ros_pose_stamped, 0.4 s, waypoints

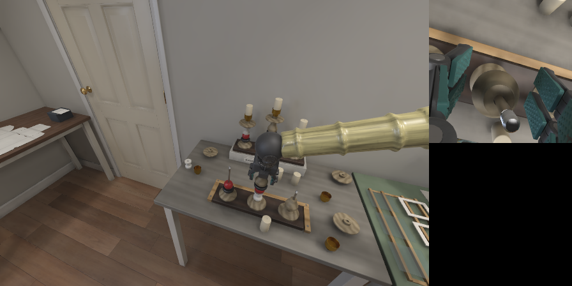R 662 -54 183, 40 -5 -91, -11 -99 0, 69. Base. Camera 136 20 694, 79 19 -58, 23 -97 0
pose: {position: {x: 0.6623, y: -0.0539, z: 0.1832}, orientation: {x: 0.977, y: -0.056, z: 0.208, w: 0.012}}
gripper: {position: 0.0688}
base: {forward: 0.0000, left: 0.0000, turn_left: 0.000}

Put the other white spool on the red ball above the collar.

pose: {position: {x: 0.6305, y: -0.0256, z: 0.2981}, orientation: {x: 0.976, y: -0.056, z: 0.208, w: 0.012}}
